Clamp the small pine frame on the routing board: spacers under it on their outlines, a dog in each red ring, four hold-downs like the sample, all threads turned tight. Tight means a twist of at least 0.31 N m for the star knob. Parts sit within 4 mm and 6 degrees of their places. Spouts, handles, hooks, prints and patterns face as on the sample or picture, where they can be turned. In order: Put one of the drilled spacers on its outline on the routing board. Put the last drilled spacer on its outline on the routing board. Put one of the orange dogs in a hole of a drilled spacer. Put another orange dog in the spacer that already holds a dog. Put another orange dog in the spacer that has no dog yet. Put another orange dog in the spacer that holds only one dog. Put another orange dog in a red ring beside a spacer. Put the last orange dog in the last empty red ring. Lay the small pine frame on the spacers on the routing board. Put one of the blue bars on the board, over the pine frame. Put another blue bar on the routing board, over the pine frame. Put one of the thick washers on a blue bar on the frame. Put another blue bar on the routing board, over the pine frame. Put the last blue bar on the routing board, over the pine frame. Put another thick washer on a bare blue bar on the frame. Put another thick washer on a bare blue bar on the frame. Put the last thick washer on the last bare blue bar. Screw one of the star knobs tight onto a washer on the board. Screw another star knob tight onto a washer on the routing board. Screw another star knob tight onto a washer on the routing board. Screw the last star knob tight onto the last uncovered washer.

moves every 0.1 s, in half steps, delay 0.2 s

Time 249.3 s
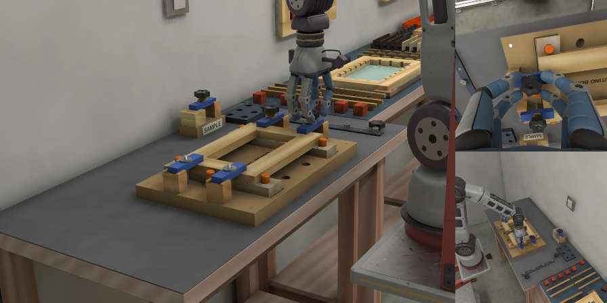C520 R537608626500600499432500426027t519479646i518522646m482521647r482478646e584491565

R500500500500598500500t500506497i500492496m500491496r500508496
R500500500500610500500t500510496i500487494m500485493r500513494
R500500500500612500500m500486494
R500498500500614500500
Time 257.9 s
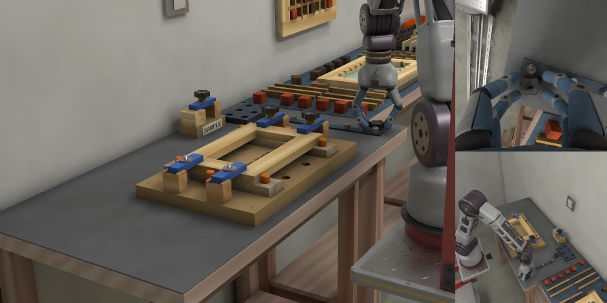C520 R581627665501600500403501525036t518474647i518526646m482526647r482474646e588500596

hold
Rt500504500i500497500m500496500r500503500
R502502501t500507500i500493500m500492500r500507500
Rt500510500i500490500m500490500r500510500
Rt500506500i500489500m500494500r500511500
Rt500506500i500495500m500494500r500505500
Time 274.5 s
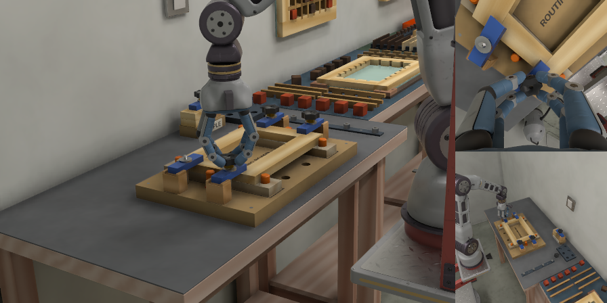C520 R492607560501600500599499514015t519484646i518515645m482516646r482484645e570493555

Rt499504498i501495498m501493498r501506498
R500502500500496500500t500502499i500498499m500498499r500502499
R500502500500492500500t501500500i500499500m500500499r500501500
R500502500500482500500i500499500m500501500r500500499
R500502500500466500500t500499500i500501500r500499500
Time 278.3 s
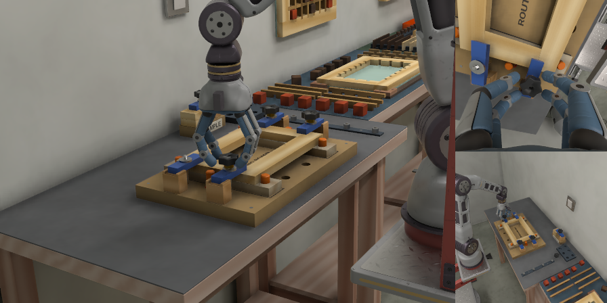C520 R492607561501600500596499473035t518475647i518526647m482526647r482474647e570493555

R500500500500524500500t500510500i500489500m500489500r500511500
R500500500500544500500t500505500i500494500m500495500r500505500
R500500500500576500500t500501499i500498499m500498499r500502499
R500500500500604500500t500505498i500493497m500491497r500508497
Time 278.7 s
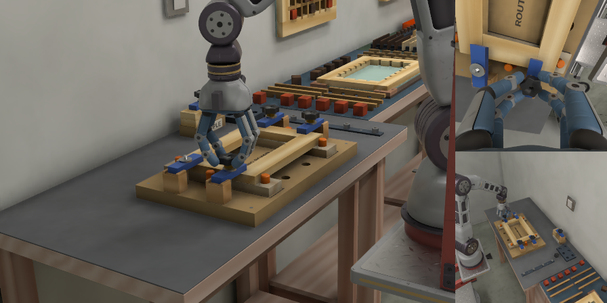C520 R492607561501600500593499464019t518482647i518518647m482519647r482481647e570493555

R500500500500618500500t500510496i500486494m500485494r500514494
R500500500500620500500t500513495i500483493m500481492r500517493
R500500500500620500500t500511495
R500500500500620500500
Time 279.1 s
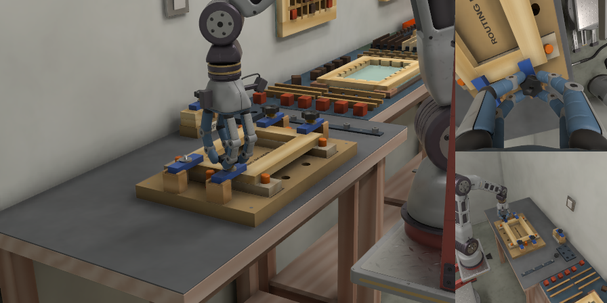C520 R492607561501600500551500414016t518484647i518516646m482518647r482483647e570493555

R500498500500620500500m500483494
R500498500500620500500
R500498500500620500500
R499498502500620500500
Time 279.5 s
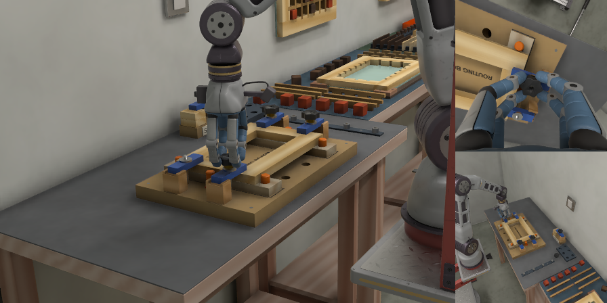C520 R492607561500600500467500406014t519485646i518515646m482517646r482484646e570493555

R499498502500620500500
R499498502500620500500
R499500502500620500500
R499500502500622500500
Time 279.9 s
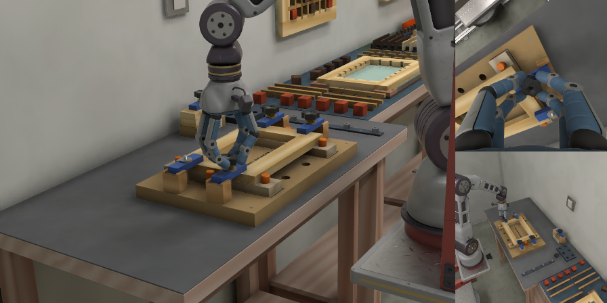C520 R492607560500600500407501464014t519485646i518515646m482517646r482484646e570493555

R499498502500622500500
R501498503500620500500
R501498503500620500500
R502498501500620500500
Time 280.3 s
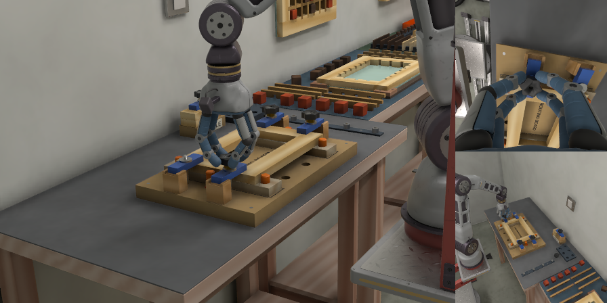C520 R492608560501600500413500549014t519485646i518515646m482516646r482484646e570493555

R502498501500620500500
R502498501500620500500
R502500501500620500500
R502498501500620500500
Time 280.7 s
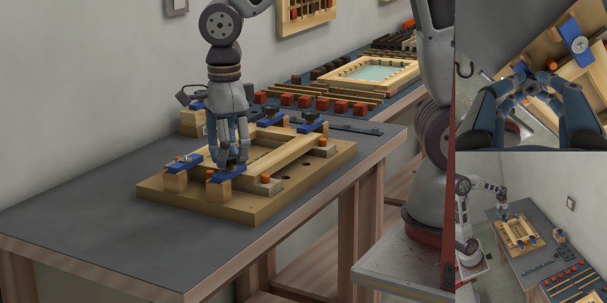C520 R492608560501600500480500598014t519485646i518515646m482516646r482484646e570493555

R502498501498622499500
R500500500500622500500
R500498500500620500500
R500498500500612500500
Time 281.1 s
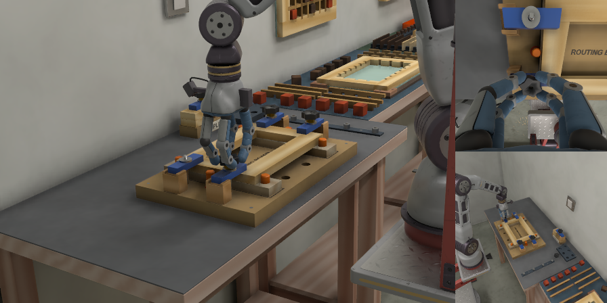C520 R492608561501600500553500585014t519485646i518515646m482516646r482484646e570493555

R500498500500572500500
R500498500500528500500
hold
hold
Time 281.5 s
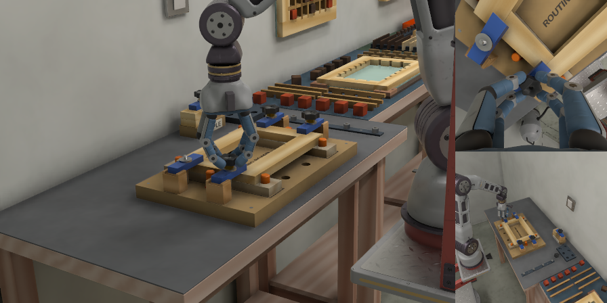C520 R492608561500600500598500519014t519485646i518515646m482516646r482484646e570493555

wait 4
R500496500
hold
hold
R500498500500498500500m500485493
R500498500500492500500t500505498i500491496m500490496r500510496
R500496500500482500500t500496500i500502499m500501499r500499499
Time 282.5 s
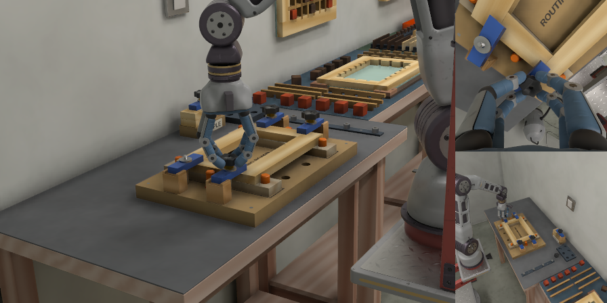C520 R492608561501600500599500514014t519485646i518515646m482516646r482484646e570493555

R500496500500466500500t499490500i500510500m500508500r500492500
R500498500500432500500t499490501i500510501m500509501r500491501
R500498500500400500500i500509501m500509501r500492501
R500500500500384500500i500504500m500504500r500497500
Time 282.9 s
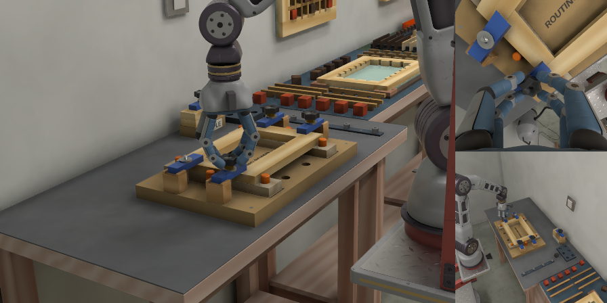C520 R492607561501600500596499527022t519481646i518518646m482519646r482481646e570493555

R500500500500378500500i500501500m500501500
R500502500500378500500t500501500
R500500500500378500500
R500500500499378502500
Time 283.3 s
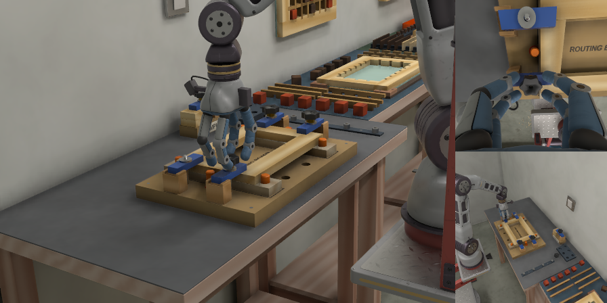C520 R492607561501600500549500587036t518474647i518526646m482526647r482474646e570493555

R500500500499378502500
R500500500500380500500
R500500500500380500500
R500500500500378500500
